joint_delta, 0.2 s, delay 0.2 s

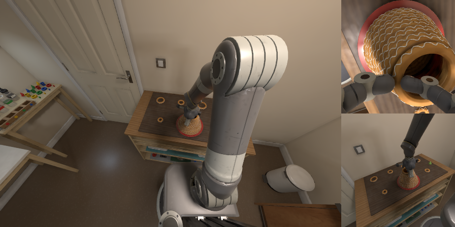R joints -6 19 -1 130 -21 26 38, 505 9 162, 17 -9 -98, 87 -45 19, 7, tips 0 -17 158, 30 94 176, 0 13 161, -30 96 176. Torso joints 860. Base. Camera 15 157 872, 61 0 -79, 0 -100 0

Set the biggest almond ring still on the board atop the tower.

R500499500500500500500512t500495500i500512494m500507500r500511494 B500500500
